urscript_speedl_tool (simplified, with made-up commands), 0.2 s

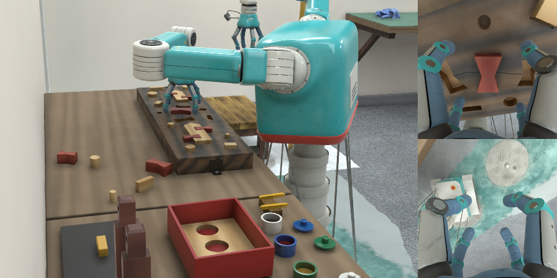R 158 418 2074, 2 100 0, 95 -2 31, 60, tips 0 -36 123, 36 0 123, 0 37 123, -37 0 124. L -72 528 1664, -1 100 -1, -71 0 71, 110, tips 0 62 124, 61 0 124, 0 -61 124, -75 0 119. Base. Camera 599, 1 36 93, 100 -3 0

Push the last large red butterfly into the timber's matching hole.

right: speedl(in_tool([0.000, 0.000, 0.000, 0.00, 0.00, 0.00]), a=5)
right: rq_move(134)
right: set_thumb([0.000, 0.000, 0.000])
right: set_index([0.000, 0.000, 0.000])
right: set_middle([0.000, 0.000, 0.000])
right: set_ring([0.000, 0.000, 0.000])
left: speedl(in_tool([0.108, -0.063, -0.070, 0.00, -0.07, -0.19]), a=5)
left: rq_move(1)
left: set_thumb([0.000, 0.006, -0.001])
left: set_index([0.005, 0.000, 0.001])
left: set_middle([0.000, -0.005, 0.001])
left: set_ring([0.059, 0.000, 0.026])
set_base([0.000, 0.000, 0.00])
